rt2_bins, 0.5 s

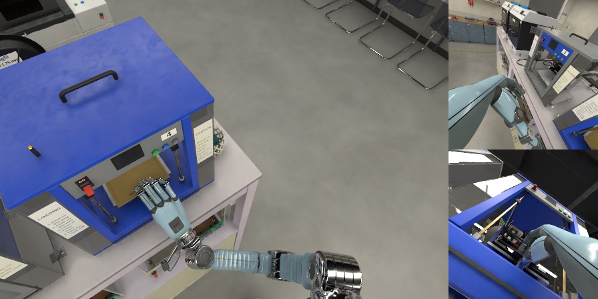R 536 -341 40, 73 -60 -34, 26 -21 94, 29, tips 15 66 128, 24 112 127, 6 111 127, -11 112 122, -28 115 106. L 473 61 264, 15 -78 -61, -81 -45 38, 108, tips 16 -23 126, 25 -155 127, 7 -155 127, -11 -156 122, -28 -156 103. Camera 271 -53 840, 7 -51 -86, -99 -17 2

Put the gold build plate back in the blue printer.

0 117 139 129 129 131 130 187 129 128 128 128 129 128 128 128 128 128 129 128 128 129 128 128 128 128 128 128 128 0 128 128 128 128 128 128 128 128 128 128 128 128 128 128 128
